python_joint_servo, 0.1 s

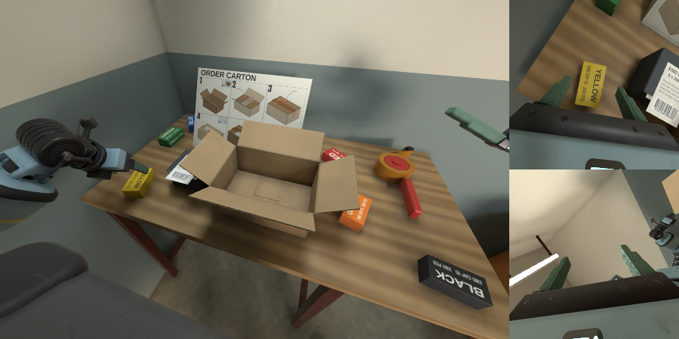R joints 112 64 -78 98 20 43 13, 561 -203 378, 23 91 34, -34 40 -85, 92. L joints 20 64 22 124 -127 88 37, 455 503 89, 51 16 -84, 31 -95 1, 83. Torso joints 379. Base. Camera 202 26 466, 68 23 -69, 32 -95 0
right.servo_j([1.951, 1.113, -1.353, 1.711, 0.350, 0.748, 0.227])
right.gripper.move(0.092)
left.servo_j([0.349, 1.113, 0.385, 2.158, -2.211, 1.532, 0.648])
left.gripper.move(0.083)
torso.move(0.379)
base.move(0.000, 0.000, 0.000)

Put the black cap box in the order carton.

right.servo_j([1.958, 1.141, -1.340, 1.704, 0.276, 0.833, 0.169])
left.servo_j([0.335, 1.090, 0.324, 2.125, -2.271, 1.477, 0.645])
left.gripper.move(0.079)
